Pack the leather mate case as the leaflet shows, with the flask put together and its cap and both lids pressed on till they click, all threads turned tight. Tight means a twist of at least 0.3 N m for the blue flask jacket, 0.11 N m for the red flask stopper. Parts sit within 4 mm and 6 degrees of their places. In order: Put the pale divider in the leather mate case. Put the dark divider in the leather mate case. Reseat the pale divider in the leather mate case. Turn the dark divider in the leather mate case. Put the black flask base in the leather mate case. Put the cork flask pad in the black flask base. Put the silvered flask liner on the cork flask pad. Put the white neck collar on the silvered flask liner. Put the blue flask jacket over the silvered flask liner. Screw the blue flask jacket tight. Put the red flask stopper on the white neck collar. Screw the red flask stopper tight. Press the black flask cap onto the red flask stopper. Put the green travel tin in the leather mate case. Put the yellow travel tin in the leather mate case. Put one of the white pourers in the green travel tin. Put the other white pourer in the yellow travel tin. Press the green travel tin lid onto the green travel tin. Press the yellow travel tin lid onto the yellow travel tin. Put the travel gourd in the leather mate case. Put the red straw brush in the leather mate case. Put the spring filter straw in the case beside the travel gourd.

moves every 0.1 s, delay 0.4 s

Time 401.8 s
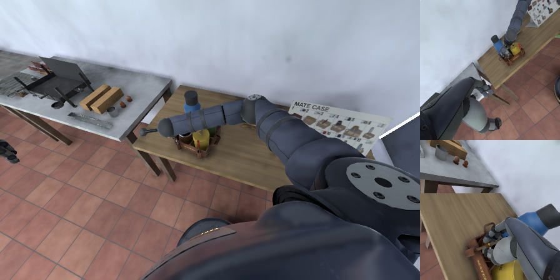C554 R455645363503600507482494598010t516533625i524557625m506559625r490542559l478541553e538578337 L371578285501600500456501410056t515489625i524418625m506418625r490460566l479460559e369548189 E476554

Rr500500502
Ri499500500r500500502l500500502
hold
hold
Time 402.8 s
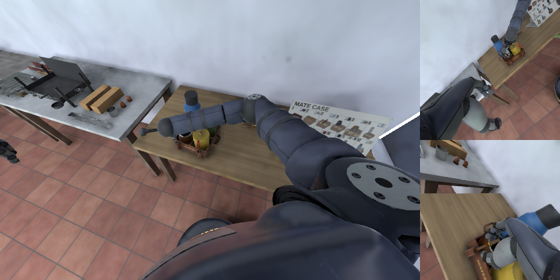C554 R455643363502600507482494598030t515525625i523569626m506569625r490540566l478540559e538577337 L371578285501600500456501410056t515489625i524418625m506418625r490460566l479460559e369548189 E476554

R500488500e502492502
Re501496501
R500501500
hold
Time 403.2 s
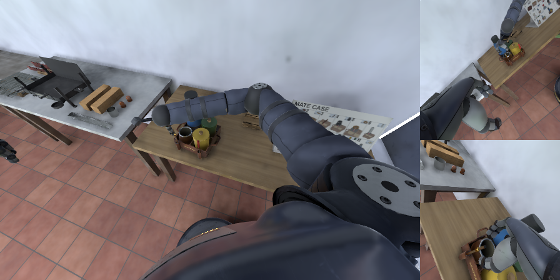C554 R455628363502600507482494598053t515513625i523581626m507581625r490540566l478540559e539569340 L371578285501600500456501410056t515489625i524418625m506418625r490460566l479460559e369548189 E476554

R503501500
R513498500
R527495501499500501500
R540493501498500501500
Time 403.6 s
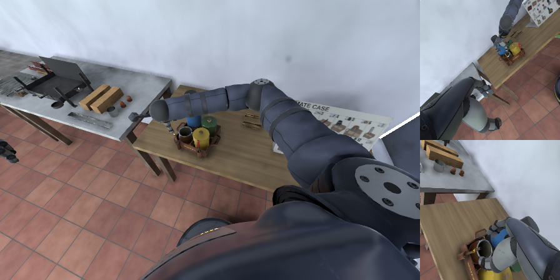C554 R455624363502600507482494598053t515513625i523581626m507581625r490540566l478540559e539567340 L371578285501600500456501410056t515489625i524418625m506418625r490460566l479460559e369548189 E476554

R549491501498500501500
R553490501498500501500e554489497
R553490501497500500500e553485494
R552490501497500500500
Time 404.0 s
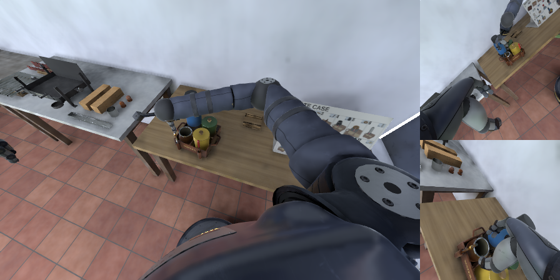C554 R461623363502600506482494598053t515513625i523581626m507581625r490540566l478540559e546567341 L371578285501600500456501410056t515489625i524418625m506418625r490460566l479460559e370548189 E476554

R549491501
R540492500498500500500
R529495500
R515498501499500500500
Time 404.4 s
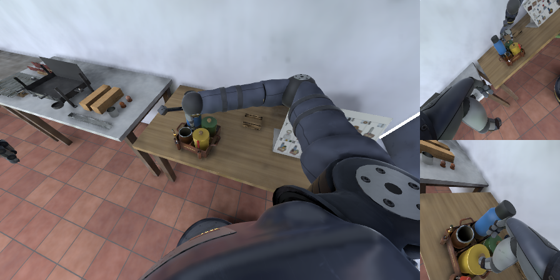C554 R483619364501600503482497598053t515513625i523581626m507581625r490540566l478540559e568563339 L371578285501600500456501410056t515489625i524418625m506418625r490460566l479460559e369548189 E476554

hold
R499501500
hold
hold
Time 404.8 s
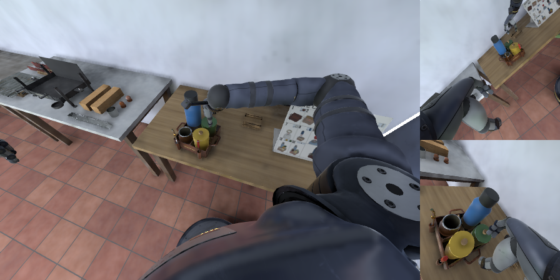C554 R501615364500600501482499598053t515513625i523581626m507581625r490540566l478540559e586560334 L371578285501600500456501410056t515489625i524418625m506418625r490460566l479460559e369548189 E476554

hold
hold
hold
hold
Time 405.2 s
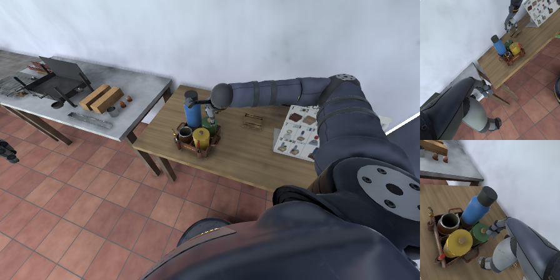C554 R502615364500600500482500598053t515513625i523581626m507581625r490540566l478540559e588560333 L371578285501600500456501410056t515489625i524418625m506418625r490460566l479460559e370548189 E476554

hold
hold
hold
hold
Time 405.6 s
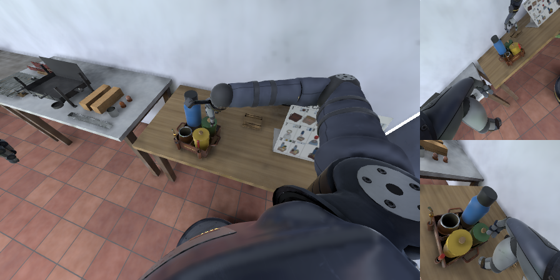C554 R502615364500600500482500598053t515513625i523581626m507581625r490540566l478540559e588560333 L371578285501600500456501410056t515489625i524418625m506418625r490460566l479460559e369548189 E476554

hold
hold
hold
hold
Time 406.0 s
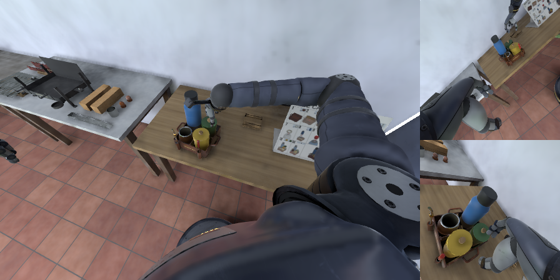C554 R502615364500600500482500598053t515513625i523581626m507581625r490540566l478540559e588560333 L371578285501600500456501410056t515489625i524418625m506418625r490460566l479460559e369548189 E476554

done
